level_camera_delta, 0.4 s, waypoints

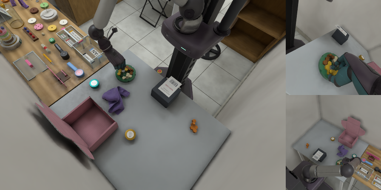R -106 785 564, 3 100 -3, 80 -4 -60, 10, tips 16 29 124, 15 64 125, 6 45 63, -10 42 57, -22 41 51. Base. Camera 823, 3 90 43, 100 -4 0

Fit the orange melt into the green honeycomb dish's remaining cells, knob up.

R501490500t499499500i499501500m500498509r500499507l501498508
